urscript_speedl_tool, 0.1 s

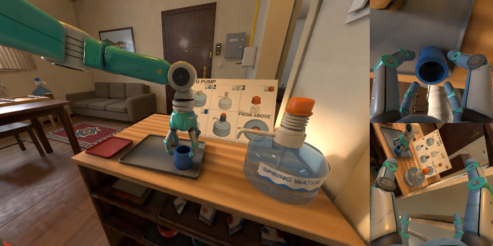R 260 -233 -62, -13 50 86, 97 -10 20, 126, tips 0 -73 123, 72 0 123, 0 72 123, -72 0 123. L -5 220 337, -1 100 0, 82 1 57, 71, tips 0 43 123, 42 0 123, 0 -41 123, -41 0 123. Head 35 22. Camera 290, 0 37 93, 100 0 0

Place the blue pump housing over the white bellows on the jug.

speedl(in_tool([0.000, 0.000, 0.000, 0.00, 0.00, 0.00]), a=5) # right
rq_move(0) # right
set_thumb([0.000, 0.000, 0.000]) # right
set_index([0.000, 0.000, 0.000]) # right
set_middle([0.000, 0.000, 0.000]) # right
set_ring([0.000, 0.000, 0.000]) # right
speedl(in_tool([-0.007, 0.002, 0.087, 0.00, 0.00, 0.00]), a=5) # left
rq_move(127) # left
set_thumb([0.000, -0.063, -0.002]) # left
set_index([-0.071, 0.000, -0.012]) # left
set_middle([0.000, 0.065, -0.002]) # left
set_ring([0.065, 0.000, -0.002]) # left
set_head([0.00, 0.00])
